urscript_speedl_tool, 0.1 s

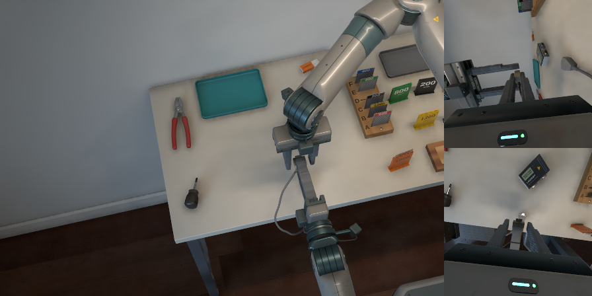R 86 1335 654, 0 100 0, 98 0 20, 50. L 88 1340 645, -19 2 98, 1 100 -2, 14. Camera 1473, -7 88 46, 100 8 0

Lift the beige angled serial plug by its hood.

speedl(in_tool([0.090, -0.002, -0.040, 0.00, 0.00, 0.00]), a=5) # right
rq_move(155) # right
speedl(in_tool([0.000, 0.000, 0.000, 0.00, 0.00, 0.00]), a=5) # left
rq_move(255) # left
